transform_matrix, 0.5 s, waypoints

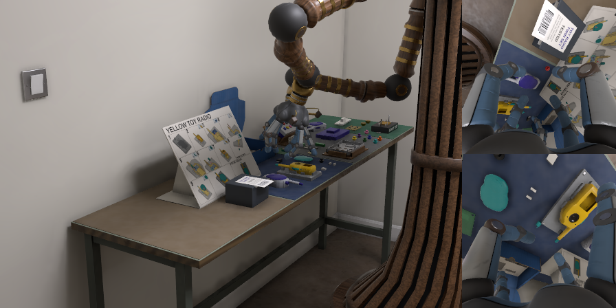R 504 88 90, 7 8 -99, 17 98 9, 70, tips 0 -24 163, 136 0 166, 0 66 179, -137 0 165. L 391 354 167, 33 12 -94, 22 96 20, 80, tips 0 50 179, 50 0 179, 0 -50 179, -50 0 179. Base. Camera -688 2228 783, 54 -79 -28, -83 -56 -1
right matrix: -0.982 0.173 0.068 0.504 0.179 0.980 0.082 0.088 -0.052 0.093 -0.994 0.090; gripper: 0.070; thumb: 0.000 -0.024 0.163; index: 0.136 0.000 0.166; middle: 0.000 0.066 0.179; ring: -0.137 0.000 0.165
left matrix: -0.919 0.218 0.329 0.391 0.270 0.955 0.120 0.354 -0.289 0.199 -0.937 0.167; gripper: 0.080; thumb: 0.000 0.050 0.179; index: 0.050 0.000 0.179; middle: 0.000 -0.050 0.179; ring: -0.050 0.000 0.179
base: 0.000 0.000 0.000

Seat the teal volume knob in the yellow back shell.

right matrix: -0.916 0.402 0.004 0.509 0.402 0.916 0.006 0.099 -0.001 0.007 -1.000 0.094; gripper: 0.062; thumb: 0.000 -0.038 0.169; index: 0.146 0.000 0.158; middle: 0.000 0.043 0.174; ring: -0.146 0.000 0.158
left matrix: -0.919 0.218 0.329 0.390 0.270 0.956 0.119 0.354 -0.289 0.198 -0.937 0.167; gripper: 0.079; thumb: 0.000 0.049 0.179; index: 0.049 0.001 0.179; middle: 0.000 -0.049 0.179
base: 0.000 0.001 0.000
